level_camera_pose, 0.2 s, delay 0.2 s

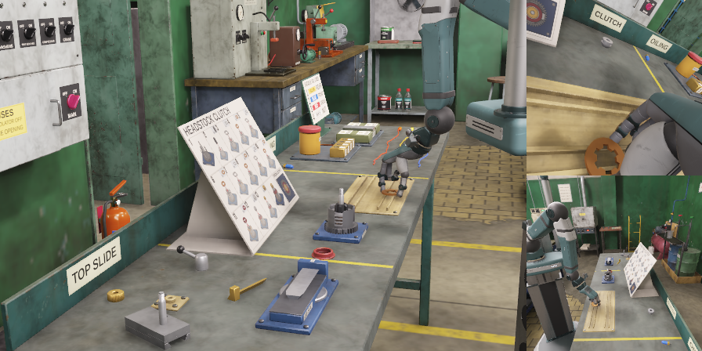R 335 524 1842, -15 98 -11, -58 0 82, 31, tips 15 15 124, 15 77 126, 7 44 70. Base. Camera 543, -1 25 97, 100 2 0
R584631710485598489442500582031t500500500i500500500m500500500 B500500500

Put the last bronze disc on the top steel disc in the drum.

R580631699469593482452500588015t500503500i500497500m500500499
